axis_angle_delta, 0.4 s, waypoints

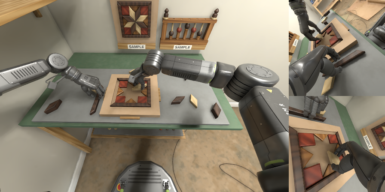R 535 39 73, 3 -9 -100, 71 70 -4, 31, tips 15 23 124, 24 68 125, 6 69 125, -10 42 56, -22 41 51. L 478 272 48, 0 0 -100, 1 100 0, 26, tips 15 -26 125, 24 -67 125, 6 -67 125, -10 -40 66, -21 -39 59. Base. Head 1 47. Camera 109 3 517, 62 1 -78, 1 -100 0

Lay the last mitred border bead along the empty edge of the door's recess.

right position: 0.0 -0.1 -1.2; rotation: 0.93 0.36 0.01 3.5; gripper: 1.6; thumb: 0.1 0.9 -0.1; index: 0.0 -0.4 -0.1; middle: 0.0 -0.3 -0.1; ring: 0.0 0.0 0.0; little: 0.1 -0.1 0.1
left position: 0.1 0.0 -1.0; rotation: -0.65 -0.26 0.72 0.8; thumb: 0.0 -0.1 0.0; middle: 0.0 0.0 0.0; ring: 0.0 0.0 0.0; little: 0.1 0.0 0.0
base: -0.1 0.0 0.0
